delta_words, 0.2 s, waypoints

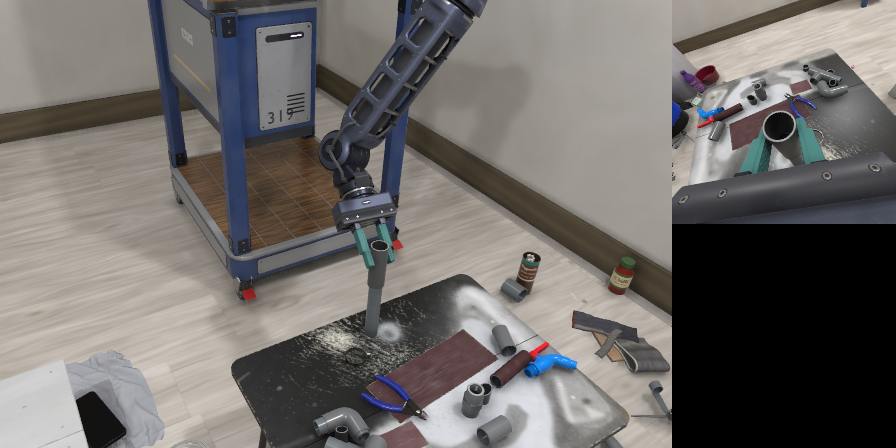R 107 661 845, 31 60 -74, -92 0 -39, 32. Camera 1118, 2 57 82, 100 -4 0

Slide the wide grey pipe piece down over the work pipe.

R down 63 away 1 tipaway 0 close 12
